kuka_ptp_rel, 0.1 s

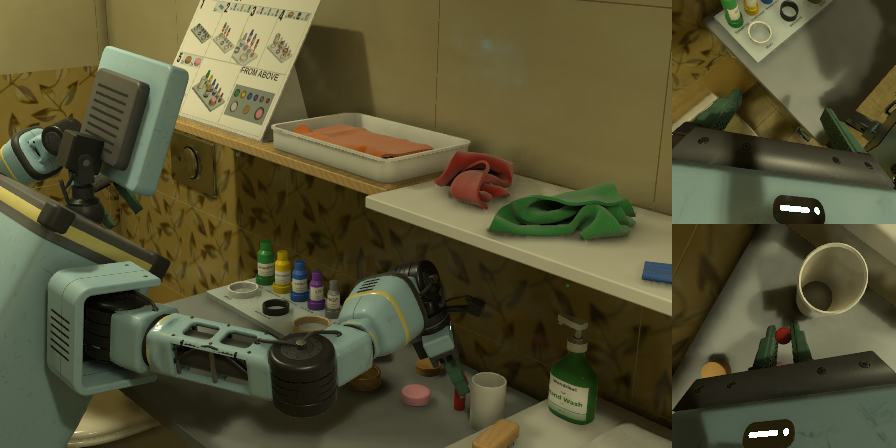R joints 119 70 -76 92 66 -86 62, 590 -530 49, 32 -28 -90, -66 -75 0, 19. L joints 95 83 -15 139 119 -82 8, 354 257 206, 35 -51 -79, -82 -58 0, 110. Torso joints 265. Base. Camera -514 -1551 832, 60 74 -31, 78 -63 0

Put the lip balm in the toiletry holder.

R: PTP_REL {A1 0.26, A2 -0.13, A3 0.20, A4 -0.08, A5 0.07, A6 -0.43, A7 -0.12}
R: GRIP(12.8)
